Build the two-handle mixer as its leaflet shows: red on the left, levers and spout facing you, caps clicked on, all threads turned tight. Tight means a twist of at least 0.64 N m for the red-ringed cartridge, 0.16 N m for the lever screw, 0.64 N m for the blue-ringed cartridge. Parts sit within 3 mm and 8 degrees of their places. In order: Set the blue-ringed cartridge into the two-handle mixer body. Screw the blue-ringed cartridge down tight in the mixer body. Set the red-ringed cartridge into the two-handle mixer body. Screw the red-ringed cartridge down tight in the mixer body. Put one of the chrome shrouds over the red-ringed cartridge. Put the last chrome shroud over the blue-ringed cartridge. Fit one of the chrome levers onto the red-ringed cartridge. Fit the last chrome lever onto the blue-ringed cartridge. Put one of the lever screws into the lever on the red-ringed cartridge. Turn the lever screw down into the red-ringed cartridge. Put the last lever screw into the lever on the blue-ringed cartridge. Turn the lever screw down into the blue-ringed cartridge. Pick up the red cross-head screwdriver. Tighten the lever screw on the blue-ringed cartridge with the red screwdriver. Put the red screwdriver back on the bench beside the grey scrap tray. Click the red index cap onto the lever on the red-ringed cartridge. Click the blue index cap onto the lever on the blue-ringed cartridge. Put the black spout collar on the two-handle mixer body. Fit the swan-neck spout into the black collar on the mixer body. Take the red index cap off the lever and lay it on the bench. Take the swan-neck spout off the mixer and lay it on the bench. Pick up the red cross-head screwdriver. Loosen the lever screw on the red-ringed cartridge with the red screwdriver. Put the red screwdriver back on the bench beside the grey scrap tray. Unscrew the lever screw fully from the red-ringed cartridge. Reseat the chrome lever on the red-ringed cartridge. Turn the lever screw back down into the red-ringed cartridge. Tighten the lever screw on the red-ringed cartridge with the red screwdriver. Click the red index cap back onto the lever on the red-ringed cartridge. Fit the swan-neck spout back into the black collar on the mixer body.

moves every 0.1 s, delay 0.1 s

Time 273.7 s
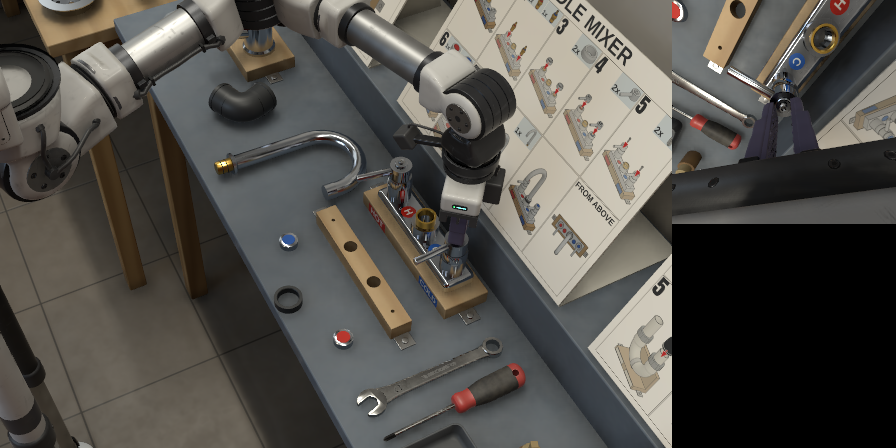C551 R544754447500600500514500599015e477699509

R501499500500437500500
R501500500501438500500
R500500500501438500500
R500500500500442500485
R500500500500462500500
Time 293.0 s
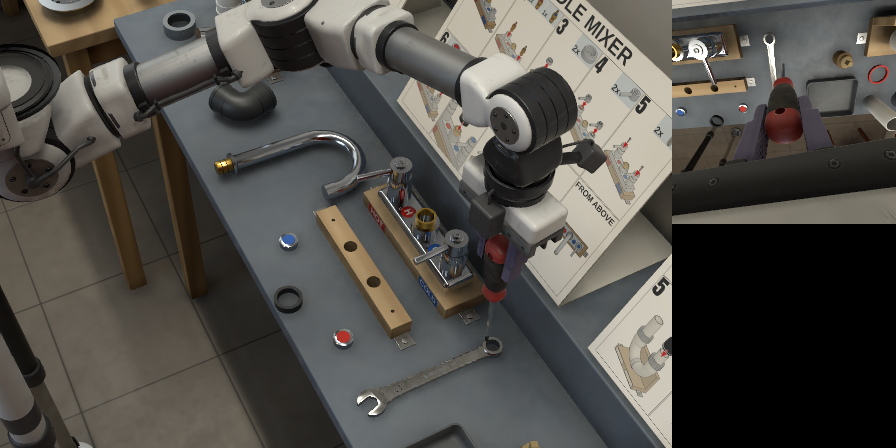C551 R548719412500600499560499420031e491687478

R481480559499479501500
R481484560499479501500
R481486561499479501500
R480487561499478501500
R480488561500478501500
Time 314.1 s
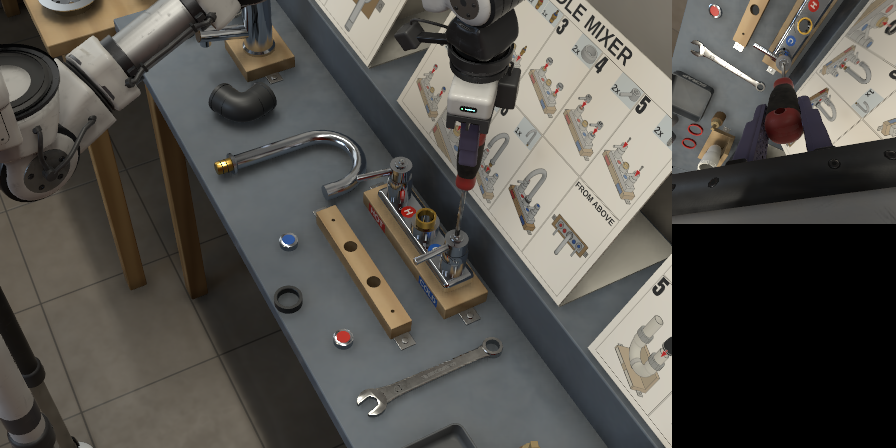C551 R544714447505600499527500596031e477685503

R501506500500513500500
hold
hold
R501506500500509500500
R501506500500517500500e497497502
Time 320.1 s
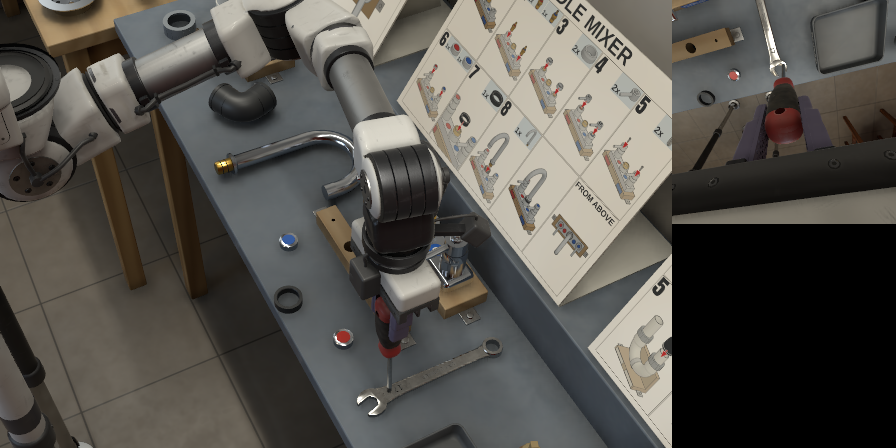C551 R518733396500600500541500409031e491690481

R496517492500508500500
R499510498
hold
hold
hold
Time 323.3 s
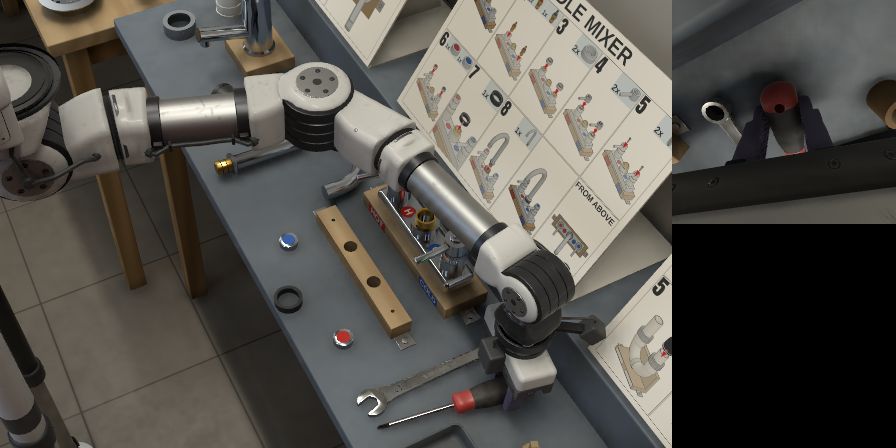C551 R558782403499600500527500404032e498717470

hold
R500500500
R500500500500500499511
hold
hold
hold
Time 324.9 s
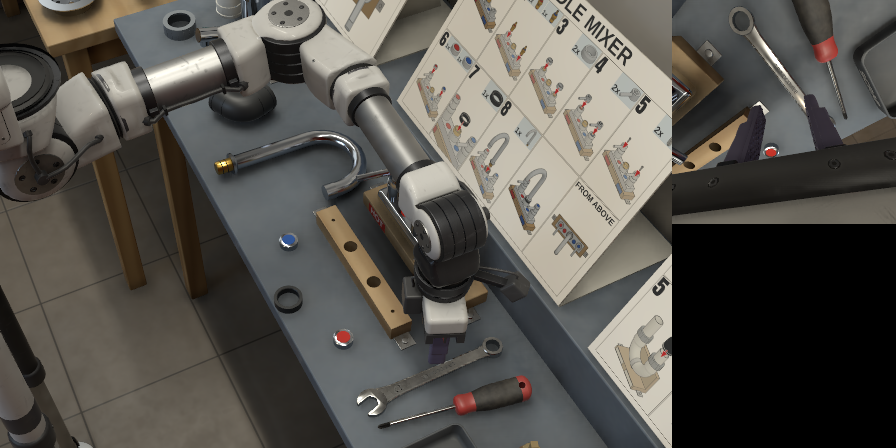C551 R529767415501600500499500400042e487708496

R446504521500514501500e478505535
R452504519500512501500
R461505516500510502500
R475508510500507502500
R487511505501504501500
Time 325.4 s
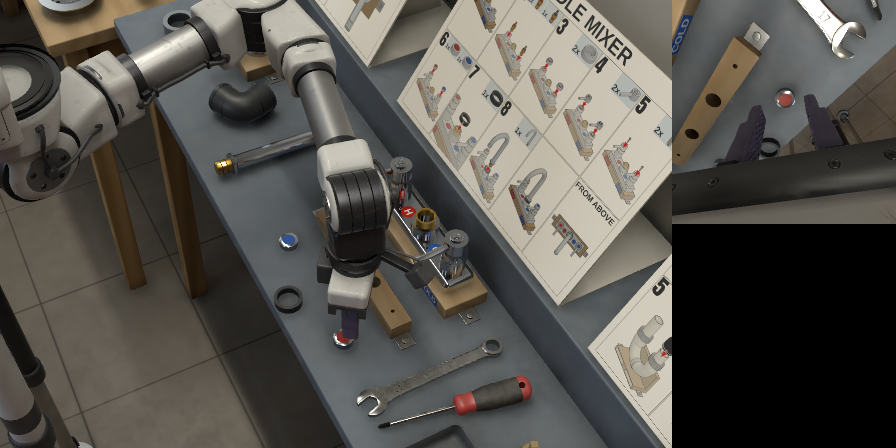C551 R508768424500600499480500402042e479709509

R496508501
R499503500500501500500
hold
hold
R501515500
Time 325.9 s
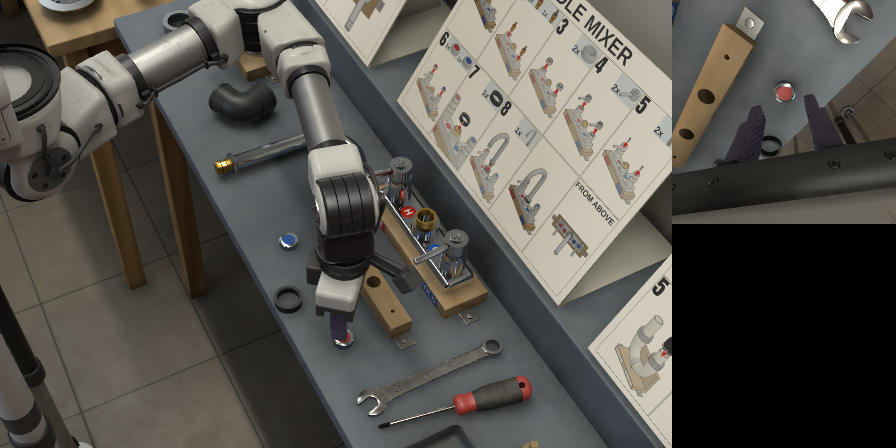C551 R506771424500600500477500403042e478710511

R502528500
R501532499
R501525500
R500514500
R500505500
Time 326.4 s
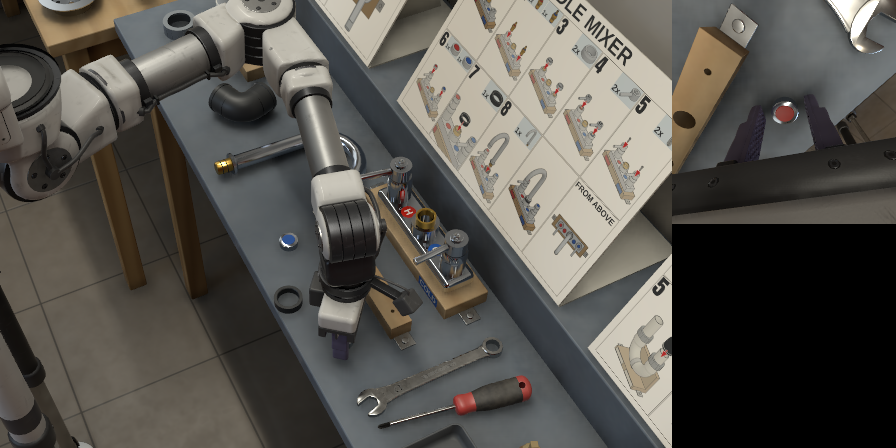C551 R507783424500600500477500403042e478716510

hold
R500501500500500501460
R500501500500500501460
R500501500500500500460
hold
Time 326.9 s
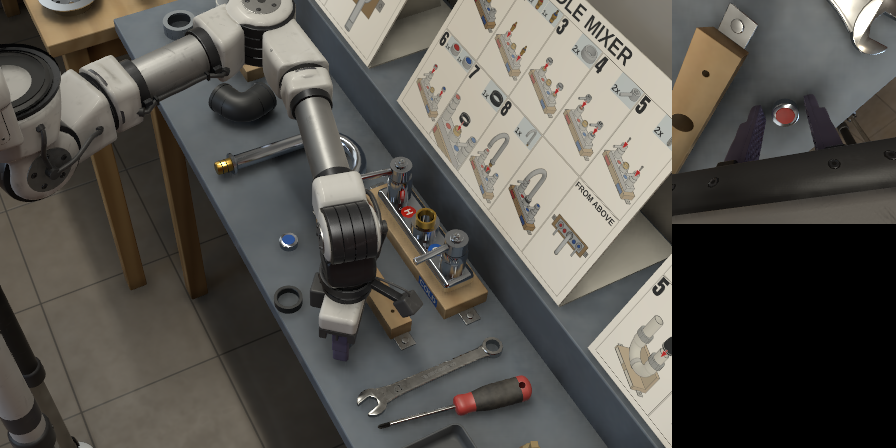C551 R507783424500600499477499403040e478717510

R500501500501500500467
hold
hold
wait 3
R500494501500499500500
R501485504500498500500
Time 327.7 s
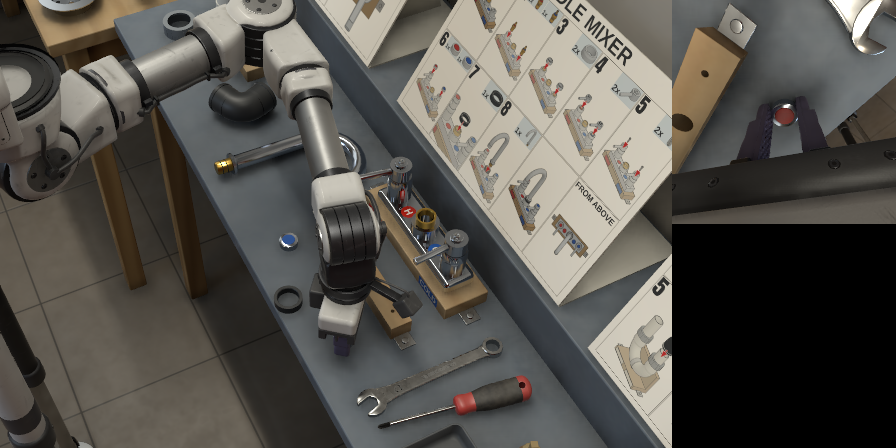C551 R507783424500600500477500403026e478716510

R507473520500492500500
R513465537500486500500
R517461549500482500500
R519461553500481500500e470483525
R520463555500481500500e470486523
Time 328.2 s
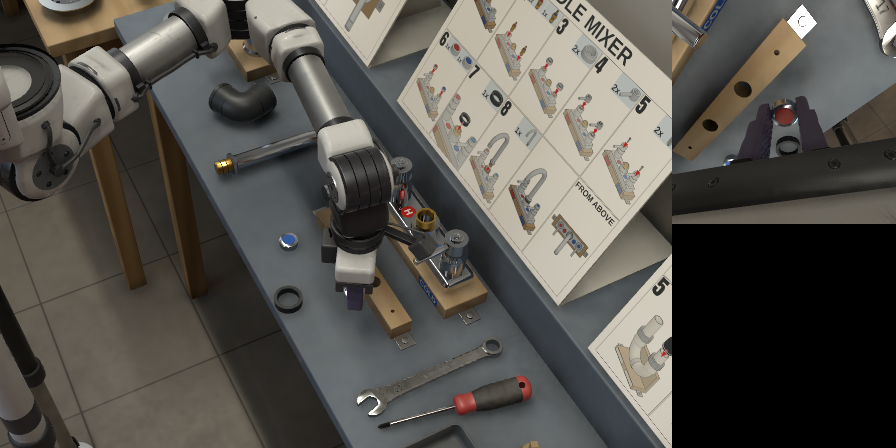C551 R512769437500600500494500400026e470709518

R520464555500481500500
R520464556501481500500
R520465555501481500500
R518470551500483500500
R515476544500485500500
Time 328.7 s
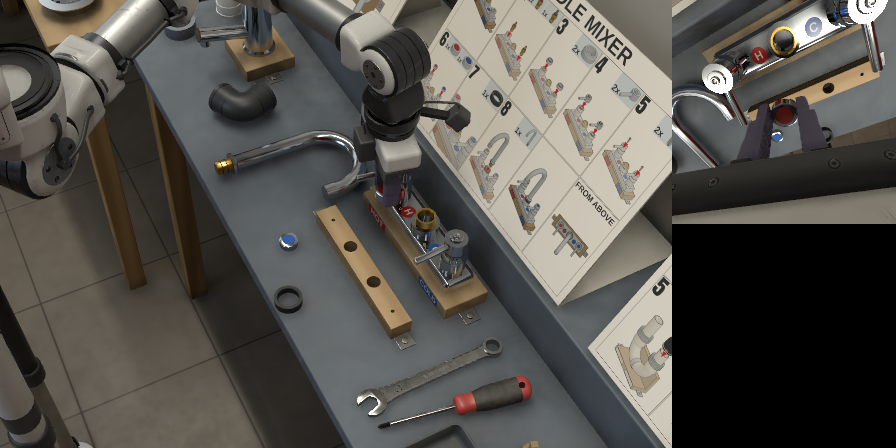C551 R523749469500600500532500405026e454700529

R511488531500489500500
R507499519501493500500
R504504509
hold
R500501500500500500500
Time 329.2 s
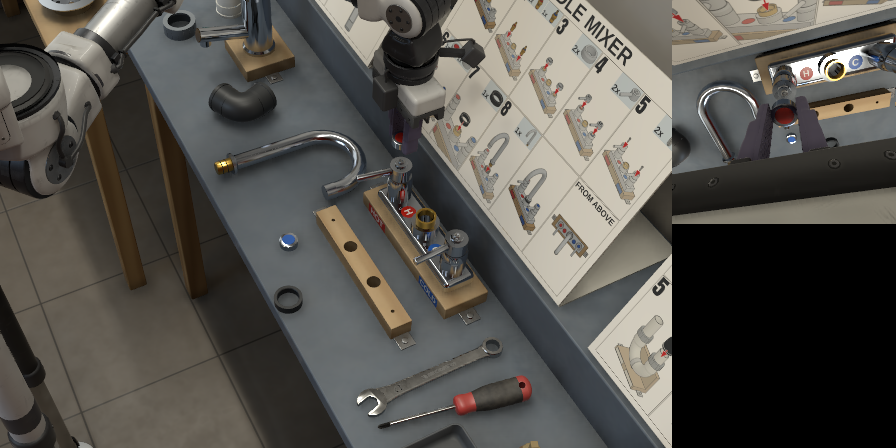C551 R528745481500600500545500411026e452699530

hold
R500500499
hold
hold
R500500499
hold
R500500499
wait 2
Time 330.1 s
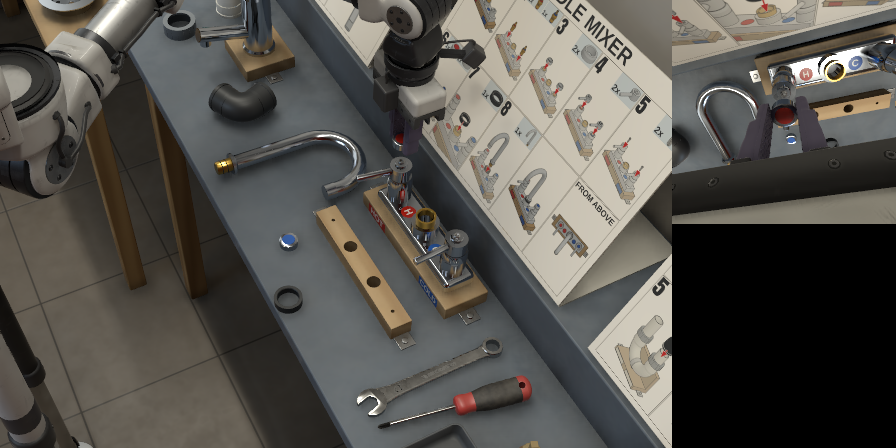C551 R528745481500600500545500411026e452699530

R500510500
R500519501
R500522501
R501517501
R501513500
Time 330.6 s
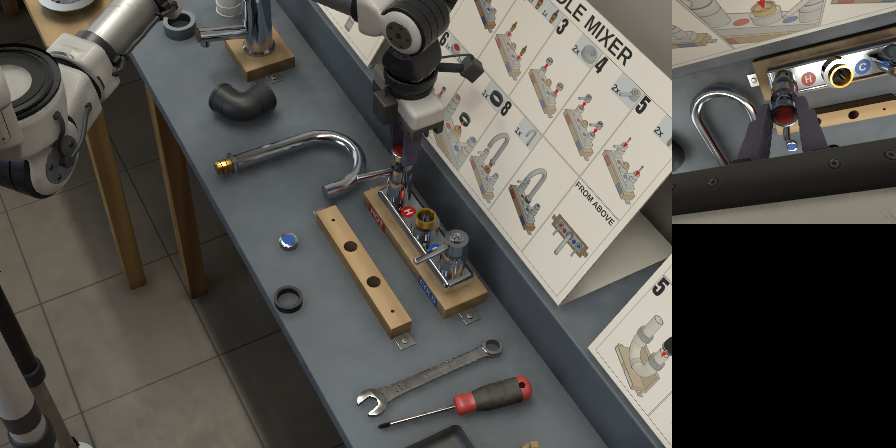C551 R528752481500600500545500411026e452701530

R500510500
R499506500
hold
hold
R500502500
R500505500
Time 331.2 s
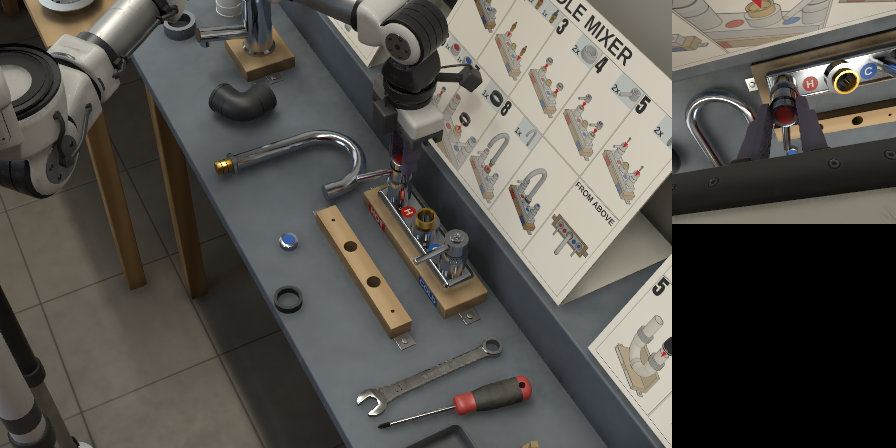C551 R528755481500600500545500411026e452704531

R500506500
R500508500
R500510500
R500511500
hold
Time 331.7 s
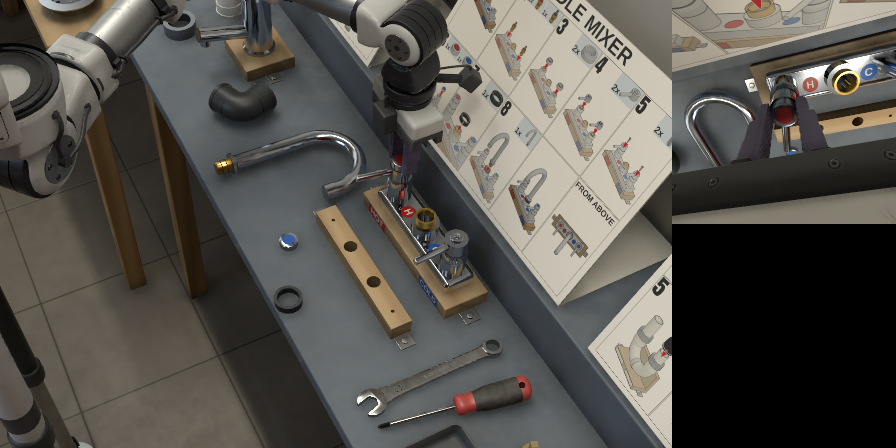C551 R528756481500600500545500411026e452704531

hold
R499506500
R499502500
R499499500
R499497499
hold
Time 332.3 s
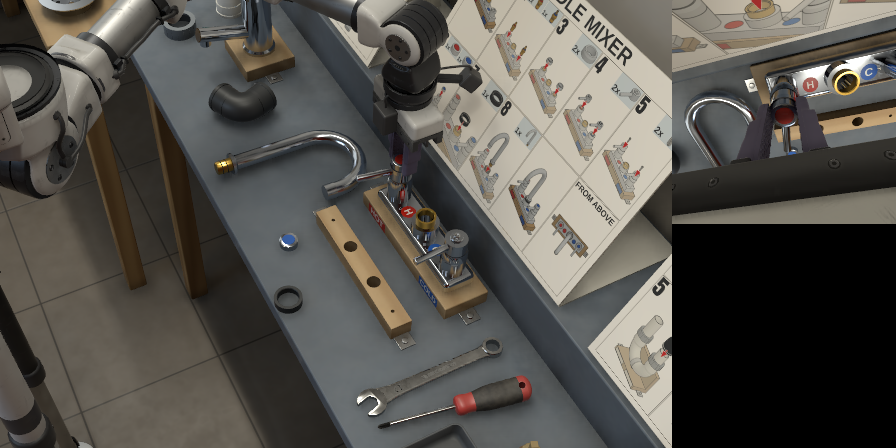C551 R528756481500600500545500411026e452704531

hold
R500499500
R500500500500500500512
R500501500
hold
hold
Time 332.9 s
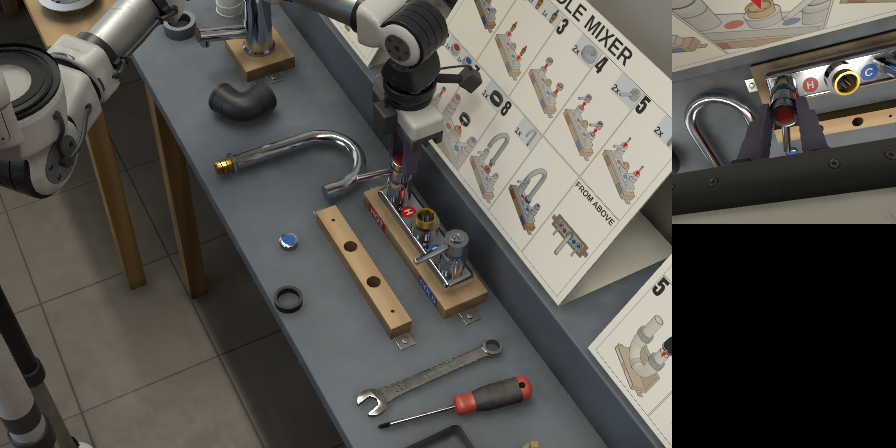C551 R528756481500600500545500411029e452704531

hold
hold
R500498500
R500492500
R498484499499500501504
R486472494498502504500
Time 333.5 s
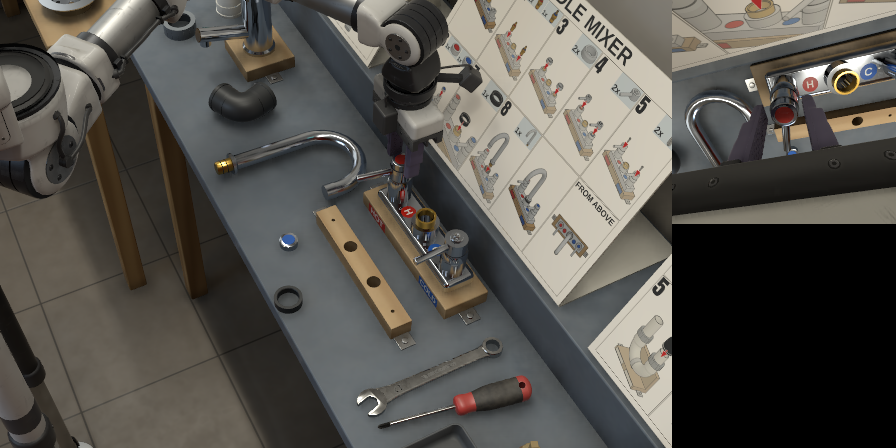C551 R528755481500600500545500411038e452703531

R471467489498504508500e492476499
R456485484497506510500e485476502
R446511480496506511500
R444532480496506511500
R448541482496506511500
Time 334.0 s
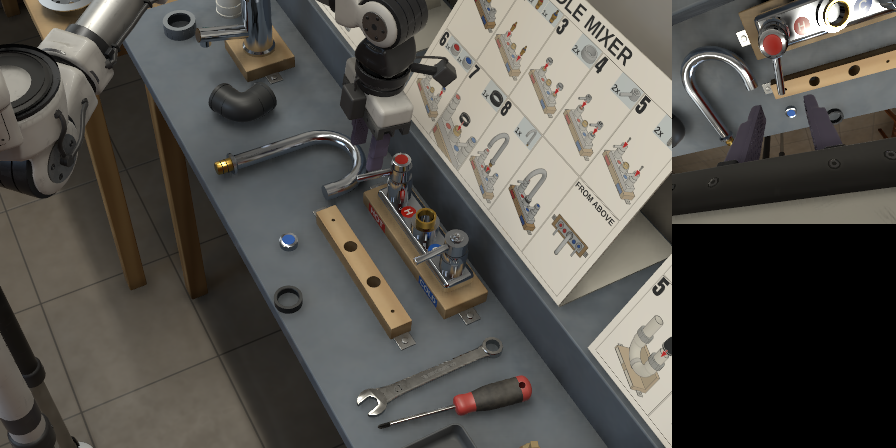C551 R511747475488599496538501408042e447696532

R458544486496505510500
R469542489496504509500
R480535494497503506500
R489525497498502504500
R495513498
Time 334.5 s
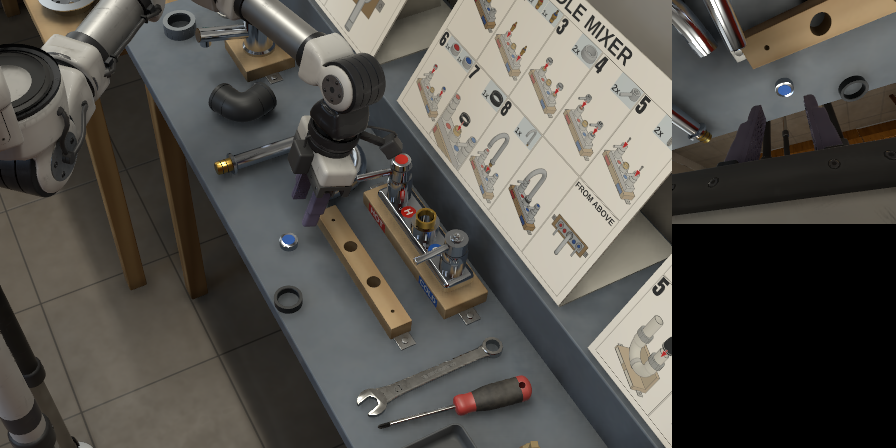C551 R492768468472596492530501405042e443708536

hold
hold
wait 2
R500500501
hold
hold
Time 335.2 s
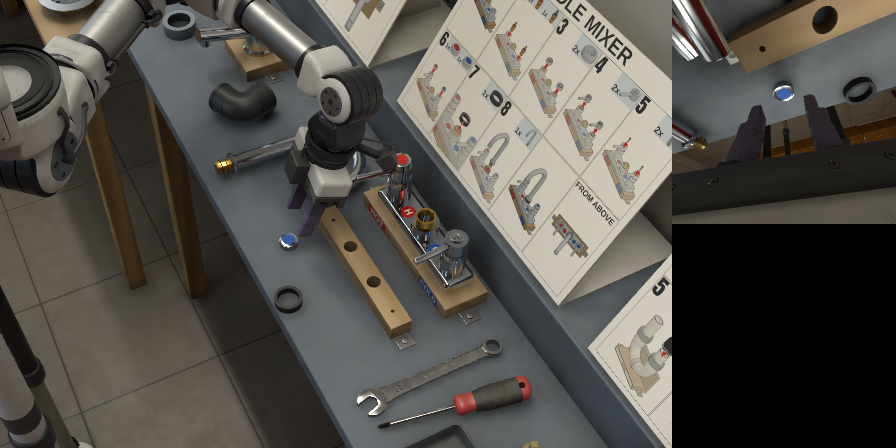C551 R491771467470595491529500404042e443710536

R500500501
hold
hold
R497510499
R495519498
R494522497499500500500
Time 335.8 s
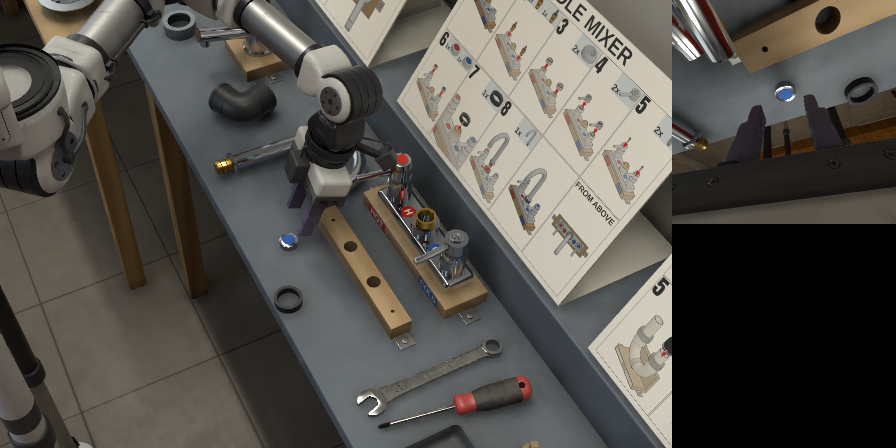C551 R490772468470595491529500404042e442710536

R494520498
R494518498
R495515498
R497509499
hold
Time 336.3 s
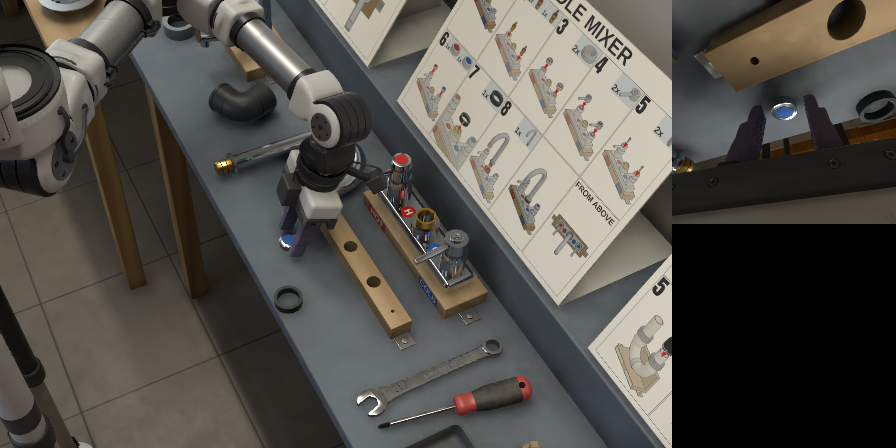C551 R487782466470595490529500404042e441716537

hold
R500501500500500500460
R500501500500500500460
R500501500500500500460
hold
R500501500500500500464
hold
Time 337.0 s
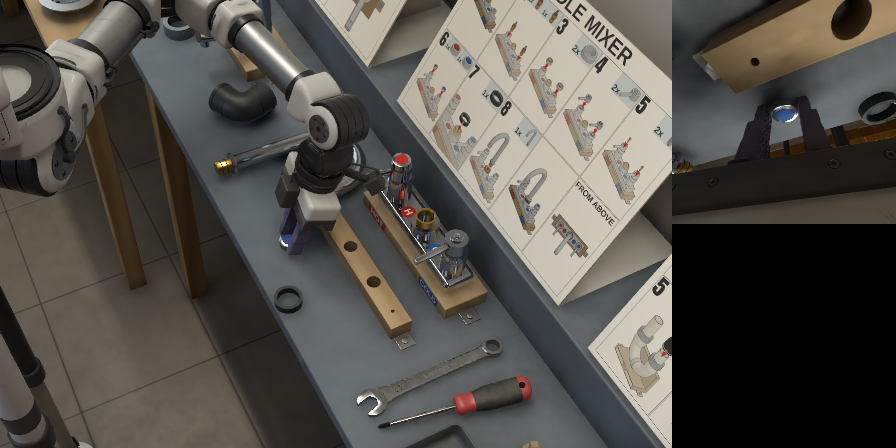C551 R487783467471595490529499404026e441716537

hold
hold
R500494500
R502485499
R513472496500499500500
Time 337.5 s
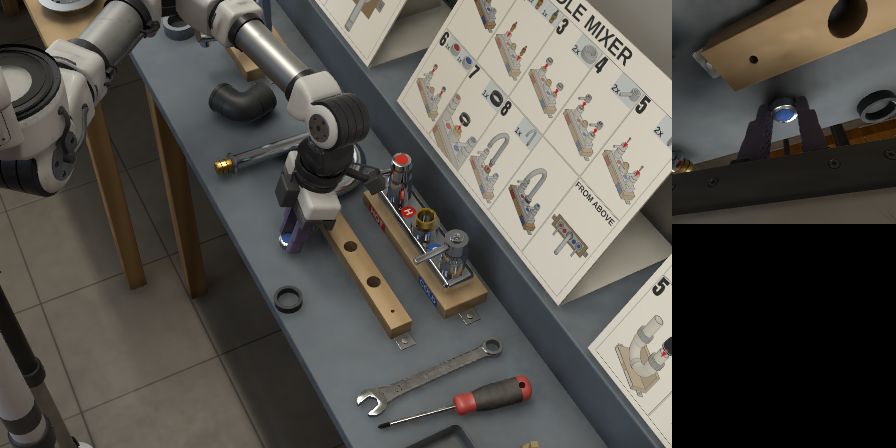C551 R487781466471595490529499404026e441716537

R525463492500497500500
R537462488500496500500
R544465485500496500500
R548468483500496500500
R550470483500496500500
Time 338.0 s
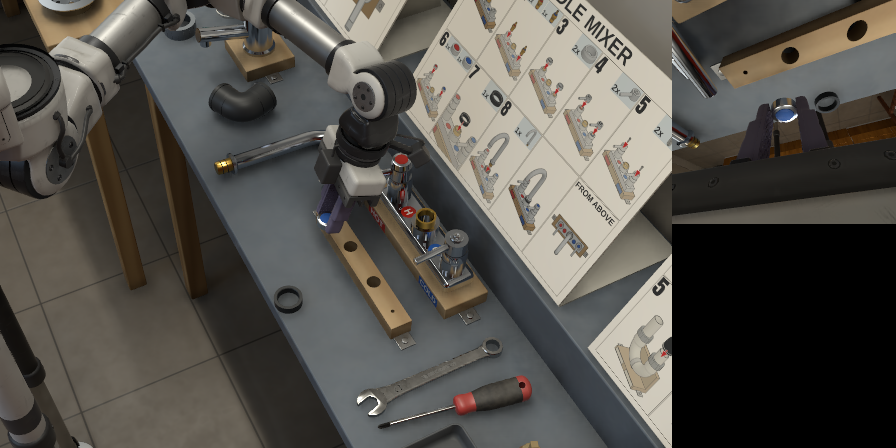C551 R504763461471595489535500406026e452708531

R551472483500496499500
R551473482500496499500
R551473482500496499500
R550474483500496499500
R544478486500496500500
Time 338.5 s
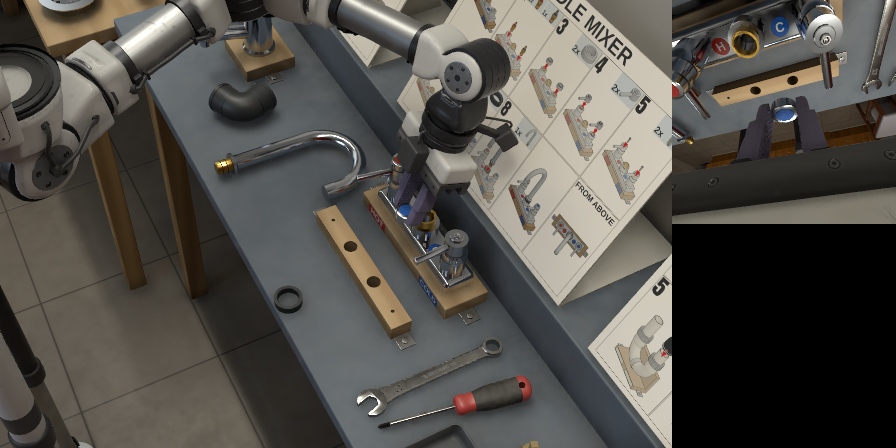C551 R530749452472595487541500409026e472701515

R536483488500497500500
R525492492500498499500
R514500496
R506503499
R502502500
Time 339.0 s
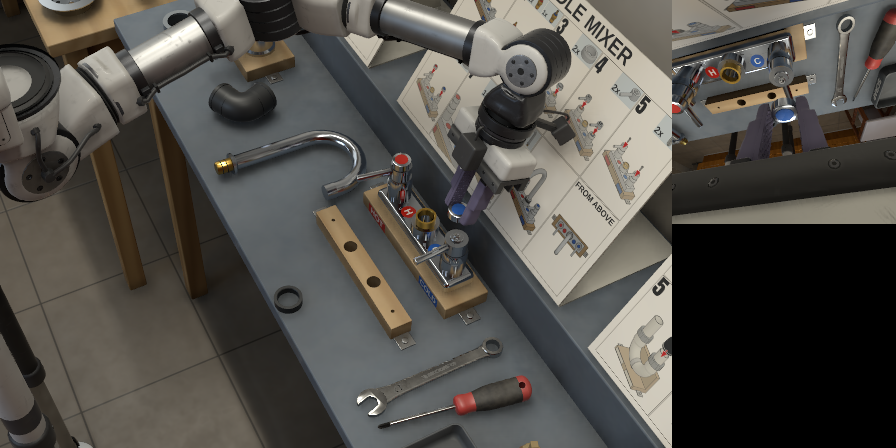C551 R544743447472595486545500411026e482698502

hold
hold
R500511500
R500521500
R500524501
R501519501
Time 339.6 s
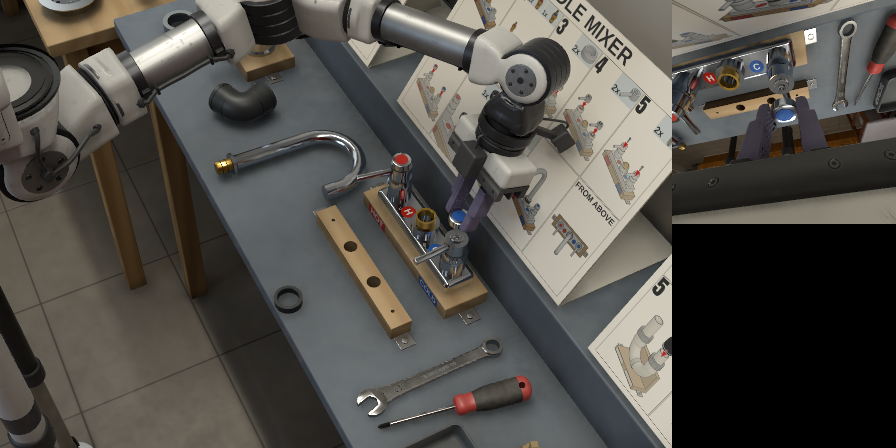C551 R544748447472595486545499411026e483701502

R500515500
R500511500e499500501
R500506500e500499500
hold
hold
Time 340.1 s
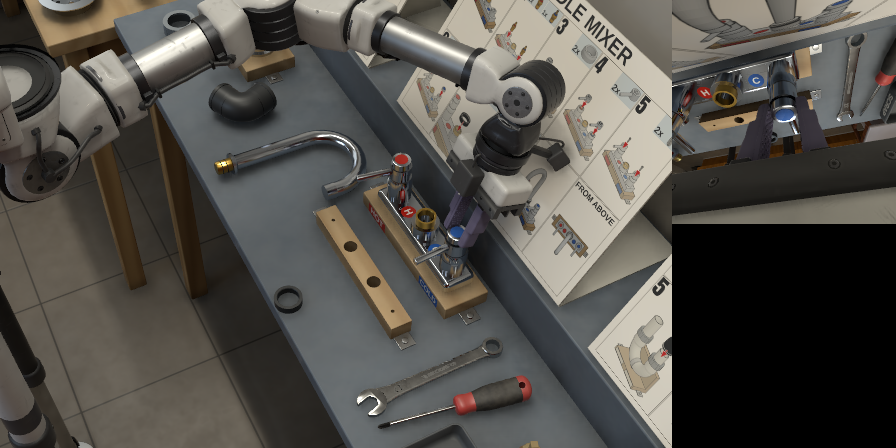C551 R544755447473595486545499411026e483703503

hold
R500503500
R500505500
R500507500
R500509500
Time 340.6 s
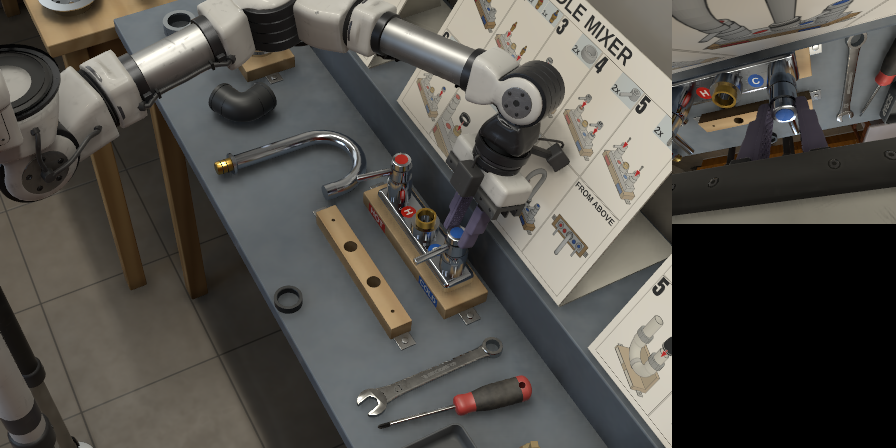C551 R544755447473595485545499411026e483704503

R500511501
hold
R500511500
R500510500
hold
hold
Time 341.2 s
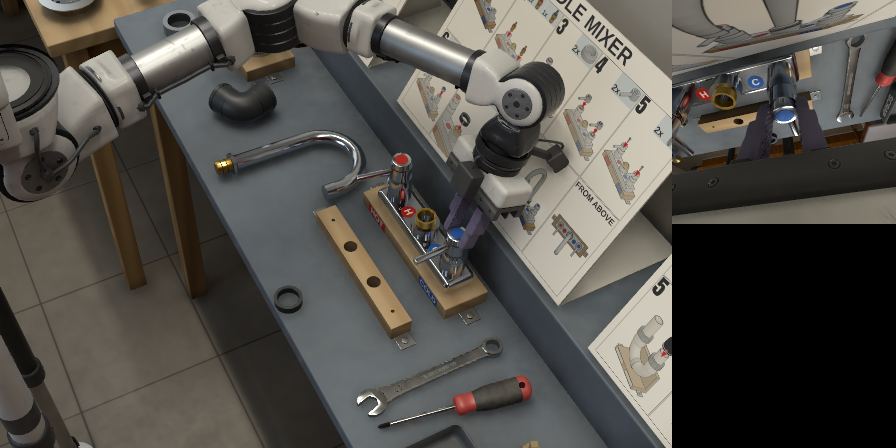C551 R544756447473595485545499411026e483704503

R500506500
R500503500
R500500500
R499498500
R499497500
hold
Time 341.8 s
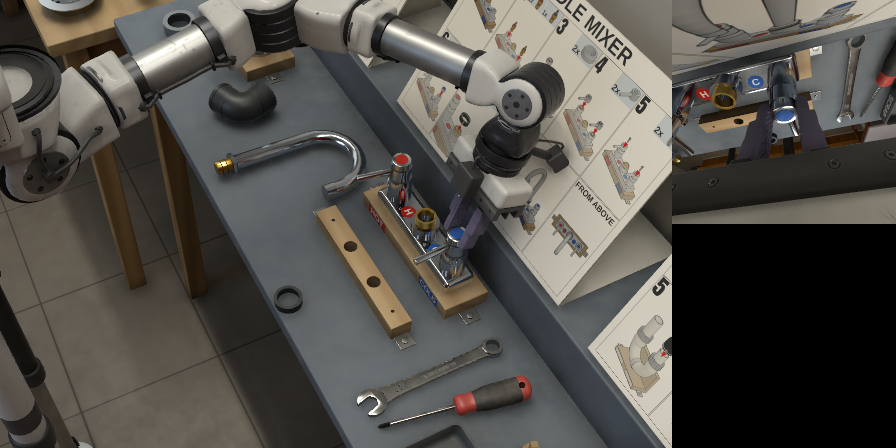C551 R544756447473595486545499411026e483704503

hold
R500499500
R500501500500499501512
hold
R500501500500500500500
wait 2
